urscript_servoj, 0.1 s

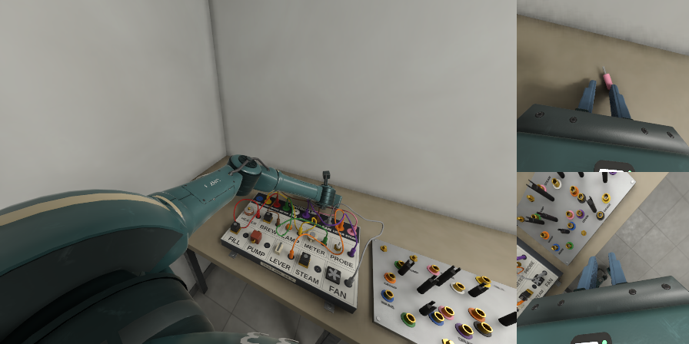R joints 115 61 -112 139 -97 83 -79, 349 -229 187, 24 -10 -97, -40 -92 -1, 22. L joints 76 20 -108 57 -145 43 85, 710 192 20, 73 14 -67, 18 -98 0, 26. Torso joints 444. Base. Head 40 34. Camera 96 57 540, 63 53 -56, 64 -76 0
servoj([2.0001, 1.0588, -1.9545, 2.4260, -1.7000, 1.4545, -1.3777]) # right
rq_move(205) # right
servoj([1.3250, 0.3489, -1.8886, 0.9974, -2.5332, 0.7542, 1.4884]) # left
rq_move(196) # left
set_torso([0.444])
set_base([0.000, 0.000, 0.0000])
set_head([0.7004, 0.5996])

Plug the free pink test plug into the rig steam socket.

servoj([1.9995, 1.0572, -1.9543, 2.4234, -1.6988, 1.4542, -1.3791]) # right
servoj([1.3190, 0.3429, -1.8911, 0.9849, -2.5293, 0.7511, 1.4824]) # left
set_base([0.000, 0.000, 0.0001])
